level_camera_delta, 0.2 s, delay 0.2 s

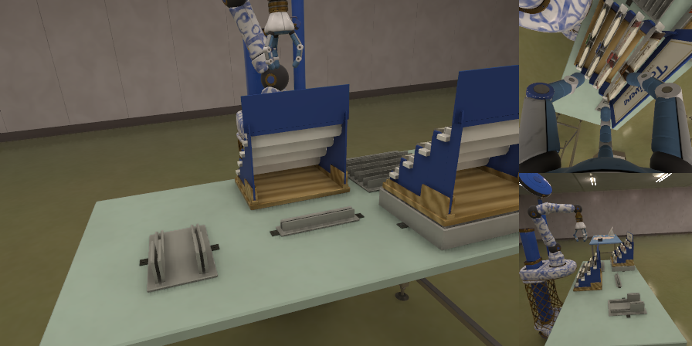R 63 85 1151, 1 100 -5, 28 -5 -96, 70, tips 0 -43 147, 37 22 147, -37 21 147. Base. Camera 492, -2 36 93, 100 7 0

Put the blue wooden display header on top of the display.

done
